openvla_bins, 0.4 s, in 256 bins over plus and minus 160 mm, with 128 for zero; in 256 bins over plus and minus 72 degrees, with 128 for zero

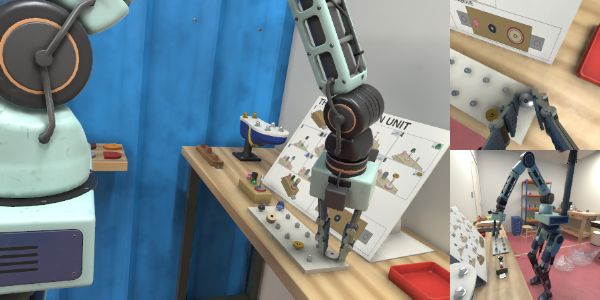R 203 178 708, 5 84 53, 87 23 -44, 25. Base. Camera 372, 12 -96 -27

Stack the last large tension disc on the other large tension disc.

129 117 126 128 129 128 0 128 128 128
